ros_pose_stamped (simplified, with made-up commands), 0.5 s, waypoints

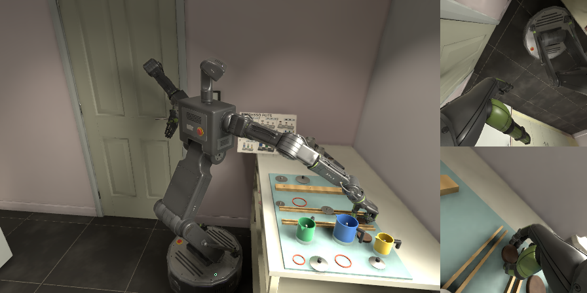R 219 -790 27, 1 0 -100, 77 -64 0, 39, tips 15 19 125, 24 74 125, 6 73 125, -10 40 66, -22 39 59. L 24 379 162, -88 -37 -30, -21 -25 94, 96, tips 15 12 123, 21 -106 124, 4 -106 125, -13 -107 122, -28 -104 102. Base. Camera -857 -976 785, 64 64 -42, 71 -70 2
right_pose: {position: {x: 0.2189, y: -0.7900, z: 0.0273}, orientation: {x: 0.904, y: 0.427, z: 0.003, w: 0.001}}
right_gripper: {position: 0.0390}
right_thumb: {thumb_x: 0.0149, thumb_y: 0.0194, thumb_z: 0.1245}
right_index: {index_x: 0.0237, index_y: 0.0736, index_z: 0.1254}
right_middle: {middle_x: 0.0061, middle_y: 0.0733, middle_z: 0.1254}
right_ring: {ring_x: -0.0098, ring_y: 0.0403, ring_z: 0.0659}
right_little: {little_x: -0.0216, little_y: 0.0391, little_z: 0.0592}
left_pose: {position: {x: 0.0239, y: 0.3785, z: 0.1619}, orientation: {x: 0.703, y: -0.394, z: -0.365, w: 0.467}}
left_gripper: {position: 0.0960}
left_thumb: {thumb_x: 0.0150, thumb_y: 0.0120, thumb_z: 0.1231}
left_index: {index_x: 0.0211, index_y: -0.1057, index_z: 0.1242}
left_middle: {middle_x: 0.0040, middle_y: -0.1062, middle_z: 0.1253}
left_ring: {ring_x: -0.0125, ring_y: -0.1069, ring_z: 0.1215}
left_little: {little_x: -0.0281, little_y: -0.1044, little_z: 0.1022}
base: {forward: 0.0000, left: 0.0000, turn_left: 0.000}

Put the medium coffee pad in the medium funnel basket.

right_pose: {position: {x: 0.2203, y: -0.7888, z: 0.0452}, orientation: {x: 0.904, y: 0.427, z: 0.004, w: 0.001}}
right_gripper: {position: 0.0218}
right_thumb: {thumb_x: 0.0153, thumb_y: 0.0268, thumb_z: 0.1232}
right_index: {index_x: 0.0226, index_y: 0.0676, index_z: 0.1244}
right_middle: {middle_x: 0.0061, middle_y: 0.0673, middle_z: 0.1240}
right_ring: {ring_x: -0.0098, ring_y: 0.0403, ring_z: 0.0608}
right_little: {little_x: -0.0204, little_y: 0.0401, little_z: 0.0557}
left_pose: {position: {x: 0.0238, y: 0.3784, z: 0.1620}, orientation: {x: 0.703, y: -0.394, z: -0.365, w: 0.467}}
base: {forward: -0.0001, left: 0.0000, turn_left: 0.000}
